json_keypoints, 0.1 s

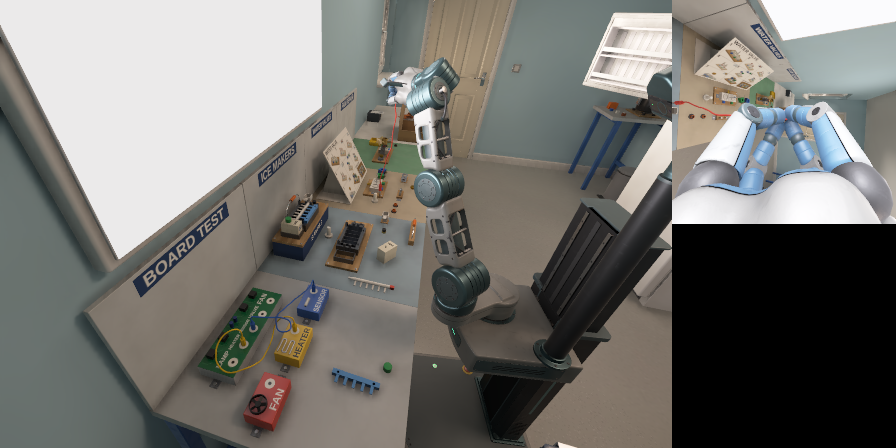R 405 -375 608, 34 -89 -32, -67 -46 58, 4, tips 0 -10 157, 14 0 159, 0 13 160, -11 0 158. Base. Camera 482 713 824, 8 -82 -57, -99 -11 2
{"arm": {"points": [364.2, -268.9, 646.8, 412.6, -369.7, 601.6, 396.8, -380.6, 615.4], "thumb": [0.0, -9.7, 157.2], "index": [14.2, 0.0, 159.4], "middle": [0.0, 12.9, 159.6], "ring": [-11.4, 0.0, 157.7]}, "base": [0.0, 0.0, 0.000]}

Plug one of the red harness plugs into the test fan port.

{"arm": {"points": [364.4, -269.0, 647.5, 411.6, -370.7, 603.3, 398.2, -380.0, 615.0], "thumb": [0.0, -6.0, 155.6], "index": [5.3, 0.0, 154.7], "middle": [0.0, 3.3, 155.0], "ring": [-6.2, 0.0, 155.0]}}
